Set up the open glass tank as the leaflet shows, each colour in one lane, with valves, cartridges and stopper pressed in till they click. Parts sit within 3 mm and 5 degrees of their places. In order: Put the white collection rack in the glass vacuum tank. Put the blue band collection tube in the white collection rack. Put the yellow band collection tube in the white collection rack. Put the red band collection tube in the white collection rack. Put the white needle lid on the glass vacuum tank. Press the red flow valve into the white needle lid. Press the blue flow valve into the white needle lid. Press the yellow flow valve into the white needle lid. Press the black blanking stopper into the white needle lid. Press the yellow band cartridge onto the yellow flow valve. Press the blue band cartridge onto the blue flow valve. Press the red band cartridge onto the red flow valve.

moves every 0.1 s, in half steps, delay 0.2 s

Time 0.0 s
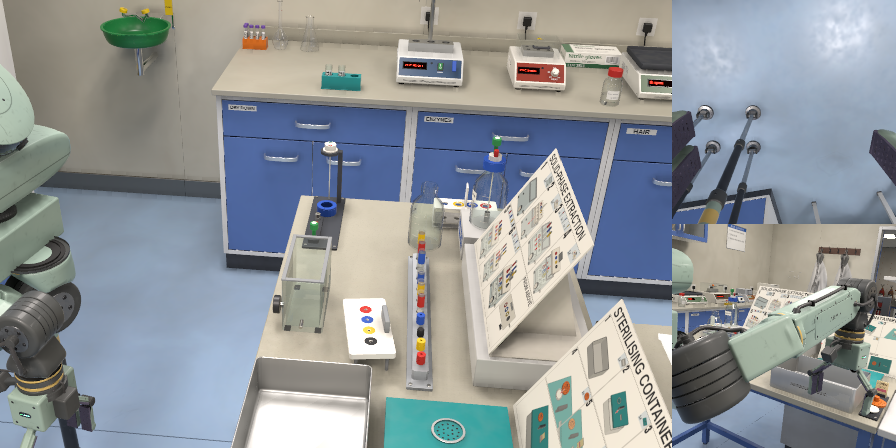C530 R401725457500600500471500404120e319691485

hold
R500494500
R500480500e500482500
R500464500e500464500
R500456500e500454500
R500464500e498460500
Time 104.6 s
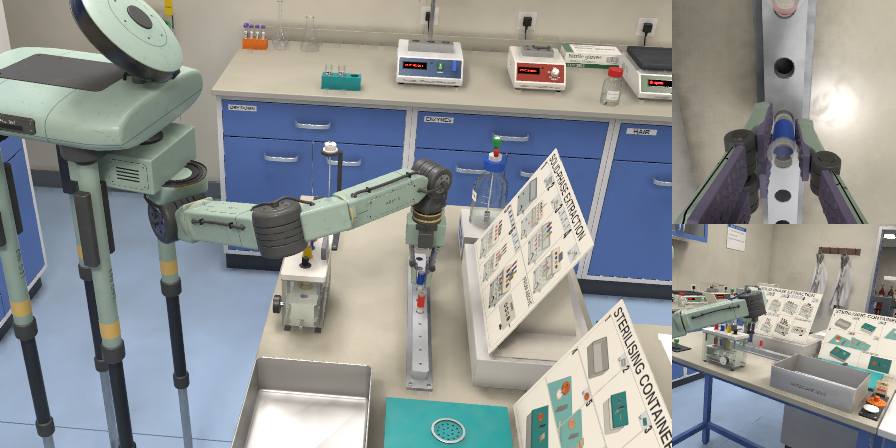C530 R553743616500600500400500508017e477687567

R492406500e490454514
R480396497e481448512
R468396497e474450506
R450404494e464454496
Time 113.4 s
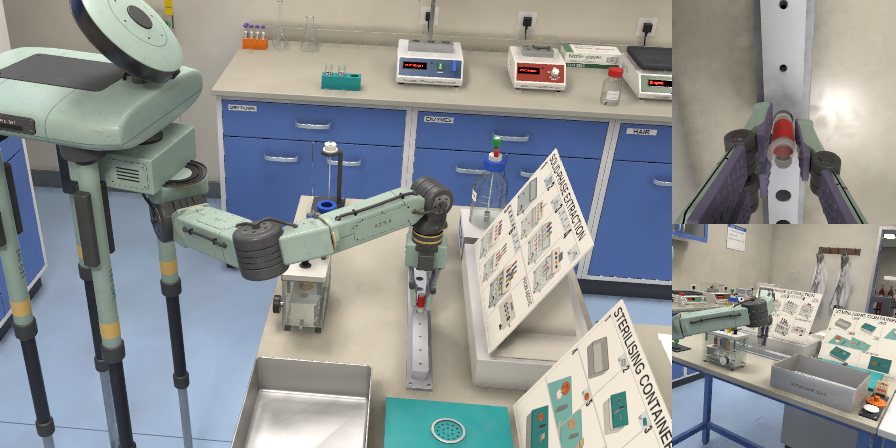C530 R551743594500600500400500509017e469693557

R498422501
R493404504e498448518
R482396508
R468398513
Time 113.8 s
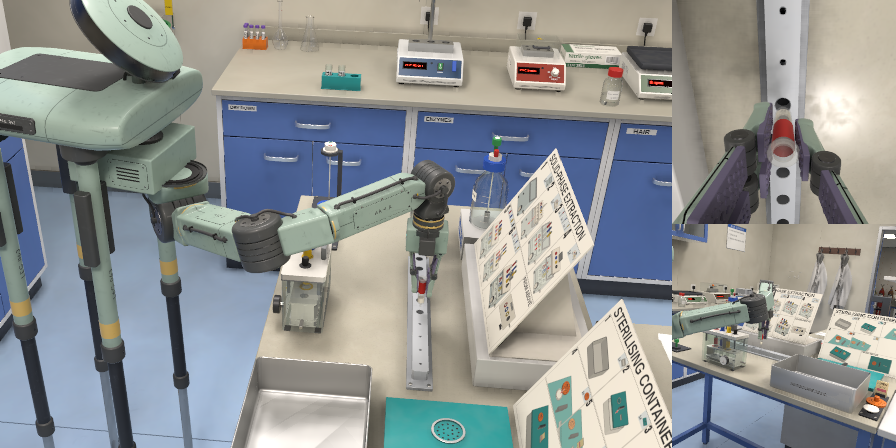C530 R550728594500600500400500509017e469686560

R450402519
R436412526e465452500
R425426530e456454496
R416436534
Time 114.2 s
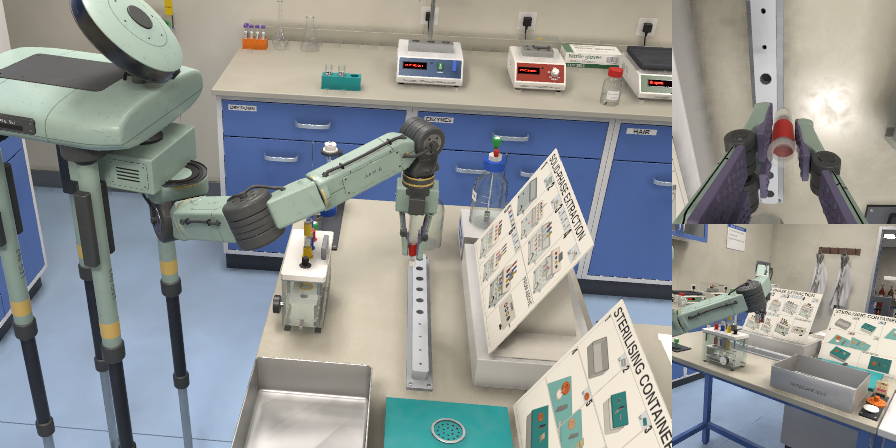C530 R543710597501600500400501508017e465679561

R409444536
R407448538
R403458539e447472491
R400470540
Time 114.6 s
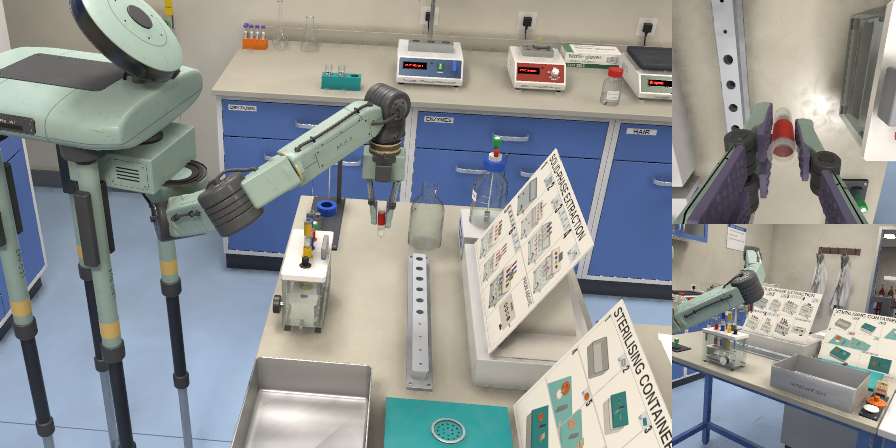C530 R525697605501600500400501508017e455670559

R398482542
R400494540
R407514538
R418530532
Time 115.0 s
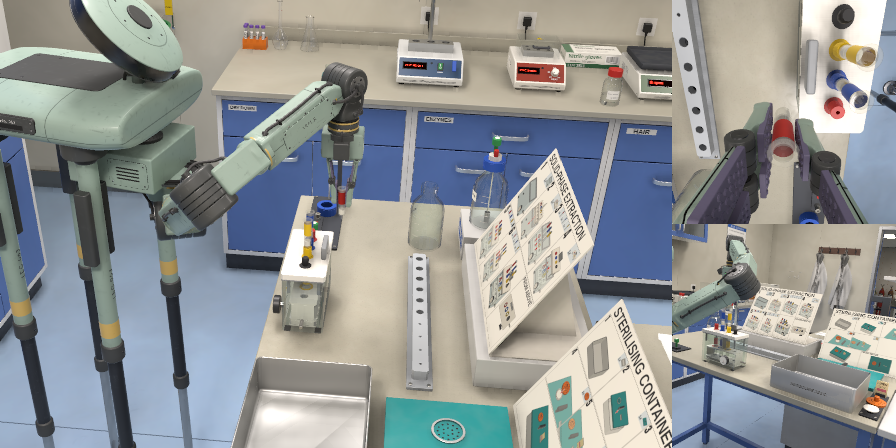C530 R504691613501600499400501508017e444666557

R450540519
R484538507
R500528502
R502510500
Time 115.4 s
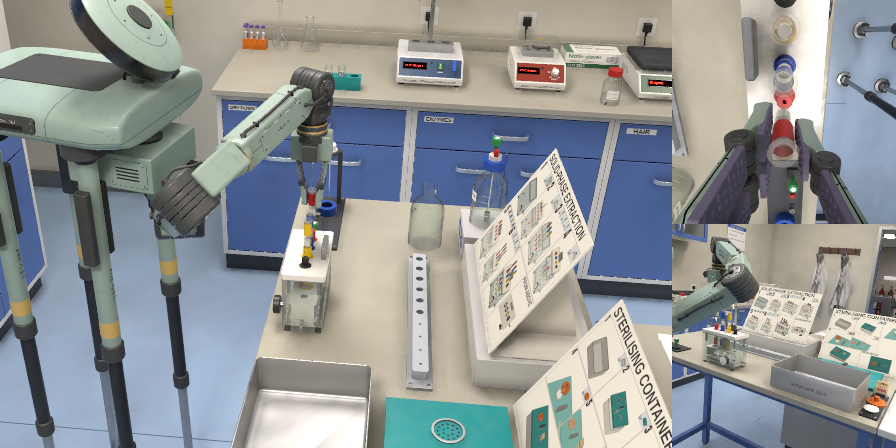C530 R490698618500600500400500509017e436668553

hold
hold
R500510498
R500520498
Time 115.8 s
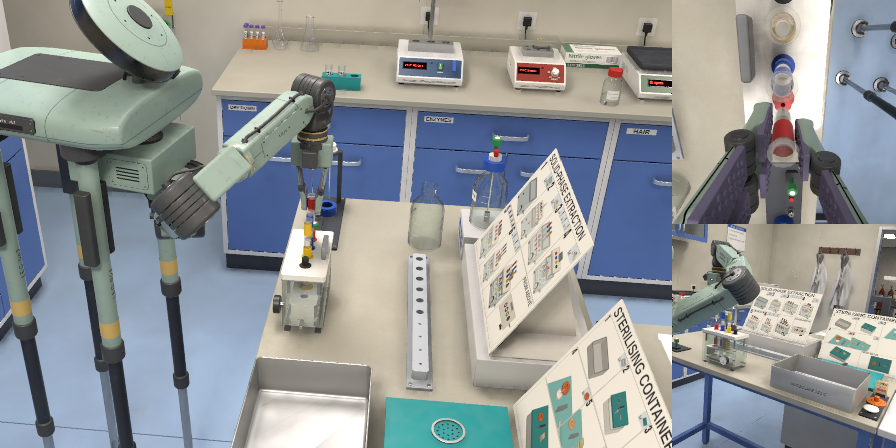C530 R491699618500600500400500509017e436668553

R500522498
R500518500
R500516500
R500520500
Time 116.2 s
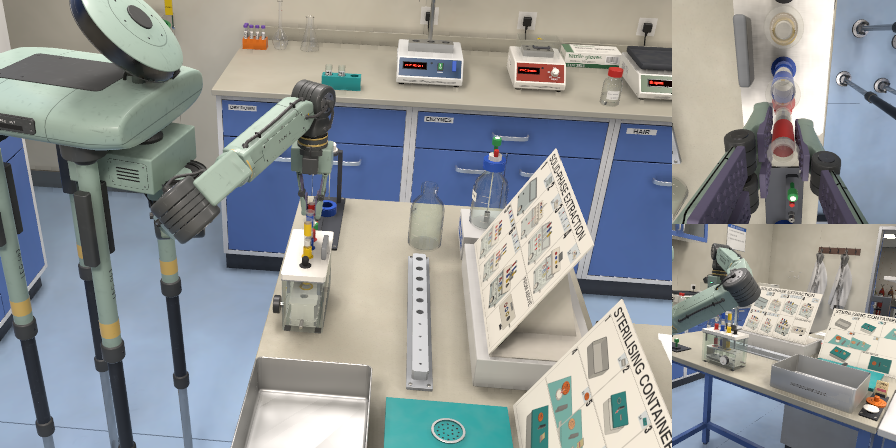C530 R491702618500600500400500509017e436670552

R500524500
R500526500
R500520500
hold
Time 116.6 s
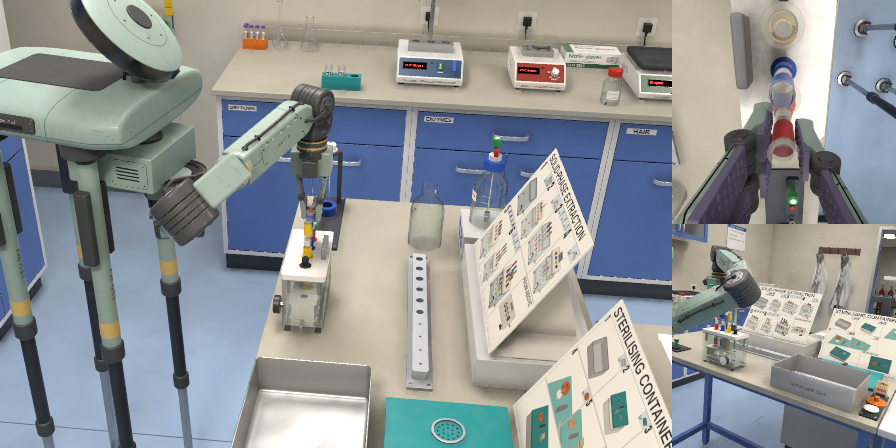C530 R490704618501600500400501509017e436671551

hold
R500510498
R500502498500500502515
R500500498
hold
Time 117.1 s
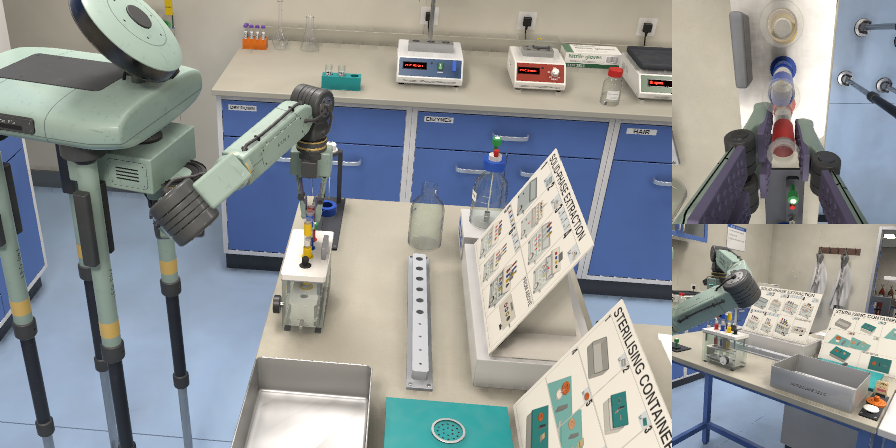C530 R490704618501600500400501508017e436671551

hold
hold
hold
hold
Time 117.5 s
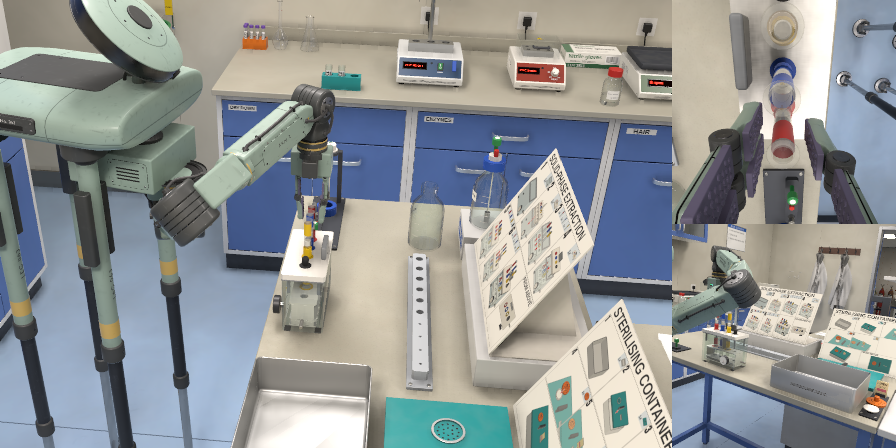C530 R490704618500600500400500509032e436671551

hold
R500484500e494486507
R500464500e495480511
R500440500
R506426501
R531434499
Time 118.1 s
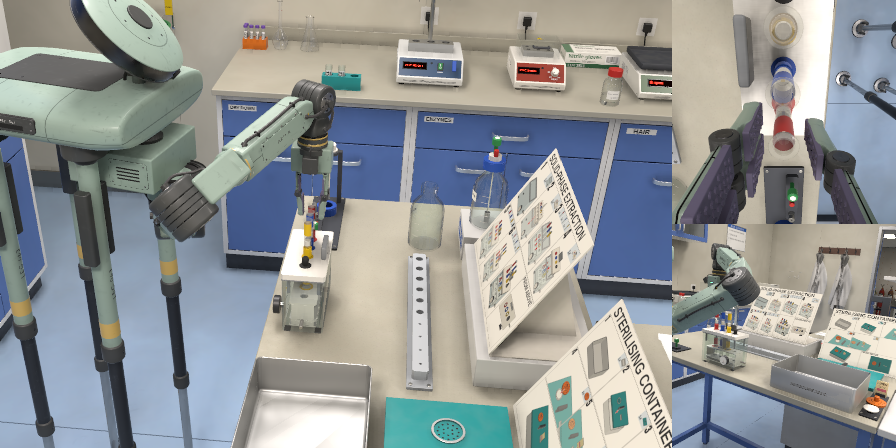C530 R490701618500600500400500509032e435669553

R559448495
R578470492498500500500
R578484494
R563492496
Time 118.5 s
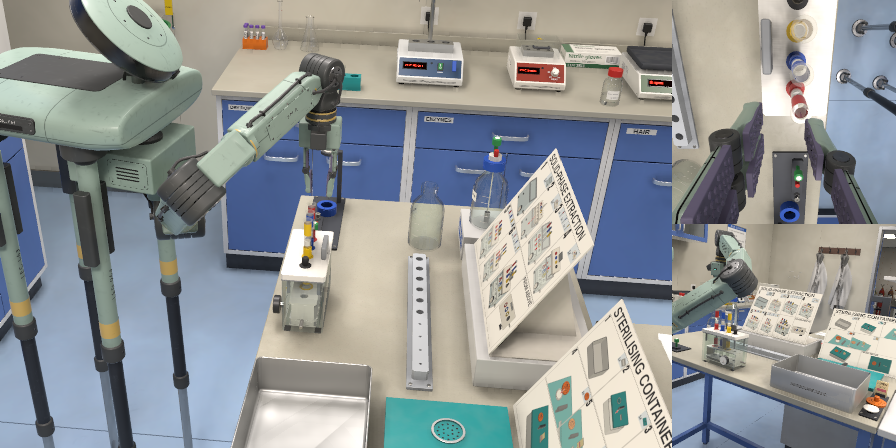C530 R497687618500600500400500509032e440663558

R542496498
R521500497
hold
hold
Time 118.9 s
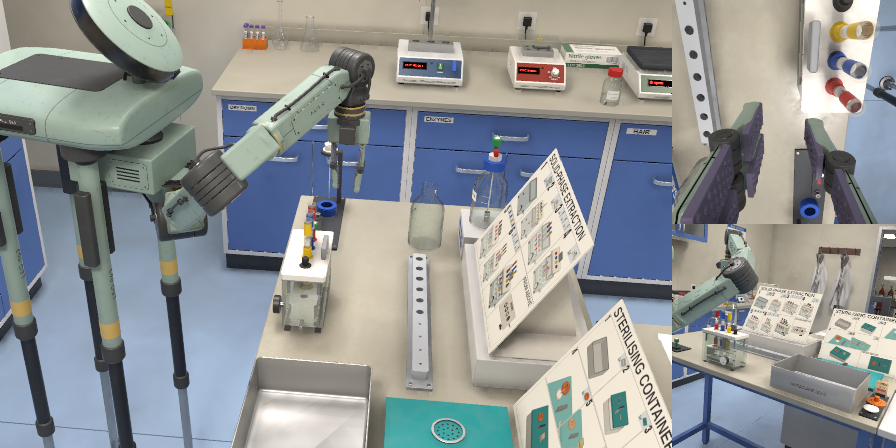C530 R510684617500600500400500508032e448661562

hold
R500500500
hold
hold
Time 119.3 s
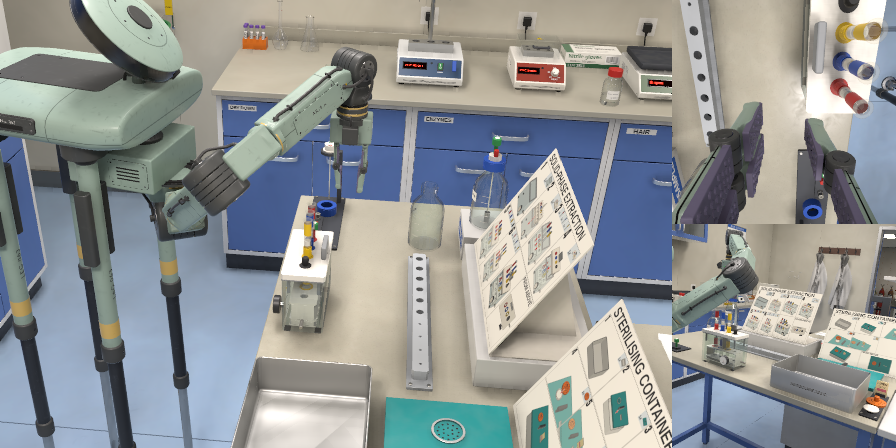C530 R510685616500600500400500508032e449661562

hold
hold
hold
hold
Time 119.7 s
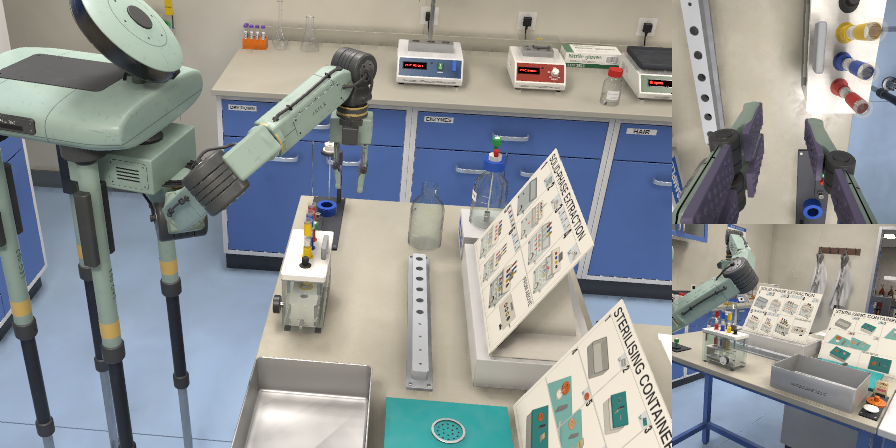C530 R510684616500600500400500509032e449661562

hold
hold
hold
hold
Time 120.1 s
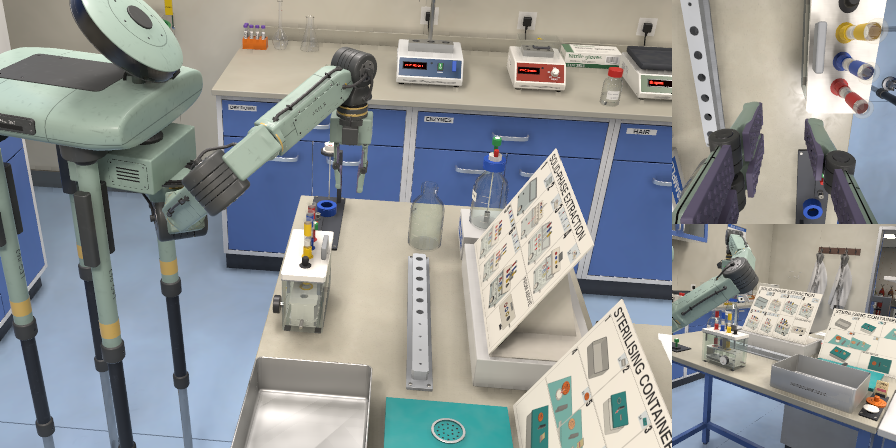C530 R510684616500600500400500509032e449661562

done
